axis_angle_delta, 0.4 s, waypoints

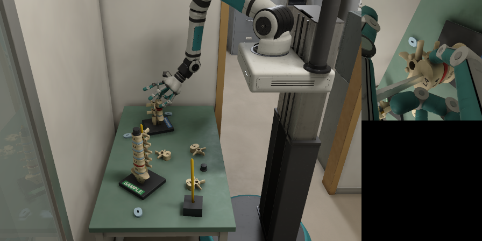R 520 -261 894, 67 24 -70, -73 38 -57, 82, tips 0 -93 146, 30 -11 148, -12 -17 93, -20 26 148, -86 -28 147. Base. Camera 396 1250 1679, 1 -86 -51, -100 -1 0

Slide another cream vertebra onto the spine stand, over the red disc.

position: 0.0 0.0 -0.7; rotation: -0.33 0.17 -0.93 0.1; gripper: 6.7; index: -1.5 0.9 -0.7; middle: 0.0 0.0 0.1; ring: 1.3 -1.1 -0.7; little: 0.0 0.0 0.0
base: 0.0 0.0 0.0
